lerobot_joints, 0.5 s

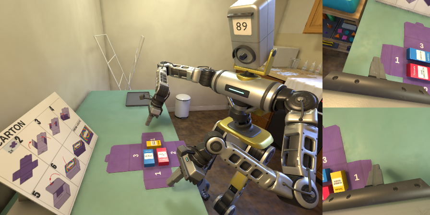R joints 97 70 -107 128 -118 78 88, 409 -299 53, 34 -16 -93, -43 -90 0, 0. L joints 41 25 -43 108 -148 82 25, 530 78 54, 58 -27 -77, -43 -90 0, 0. Torso joints 358. Base. Camera 777 364 526, -51 -74 -44, -83 56 3
{"right_j1.pos": 96.7, "right_j2.pos": 69.8, "right_j3.pos": -107.5, "right_j4.pos": 127.5, "right_j5.pos": -117.5, "right_j6.pos": 77.8, "right_j7.pos": 87.6, "right_grip.pos": 0, "left_j1.pos": 40.8, "left_j2.pos": 25.0, "left_j3.pos": -42.5, "left_j4.pos": 107.8, "left_j5.pos": -148.1, "left_j6.pos": 81.7, "left_j7.pos": 24.9, "left_grip.pos": 0, "t1.pos": 357.6, "forward.pos": 0.0, "left.pos": 0.0, "turn_left.pos": 0.0}

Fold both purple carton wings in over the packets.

{"right_j1.pos": 94.0, "right_j2.pos": 68.8, "right_j3.pos": -108.5, "right_j4.pos": 126.8, "right_j5.pos": -120.6, "right_j6.pos": 76.0, "right_j7.pos": 89.3, "right_grip.pos": 0, "left_j1.pos": 38.9, "left_j2.pos": 25.2, "left_j3.pos": -43.4, "left_j4.pos": 106.9, "left_j5.pos": -149.6, "left_j6.pos": 78.9, "left_j7.pos": 24.8, "left_grip.pos": 0, "t1.pos": 357.6, "forward.pos": 0.1, "left.pos": -0.1, "turn_left.pos": 0.0}
